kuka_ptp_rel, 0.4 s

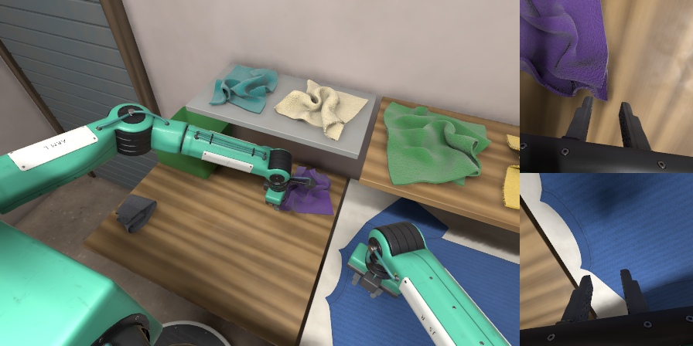R joints 65 85 -80 121 -100 79 -129, 425 -456 139, -1 -1 -100, -26 -97 2, 36. L joints 81 -10 -108 59 83 -68 -15, 623 -166 55, 14 0 -99, -99 -3 -14, 34. Torso joints 687. Base. Camera 119 -328 808, 60 27 -75, 41 -91 -1

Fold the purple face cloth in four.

L: PTP_REL {A1 -1.62, A2 -1.30, A3 -1.59, A4 -3.30, A5 0.64, A6 1.63, A7 -1.23}
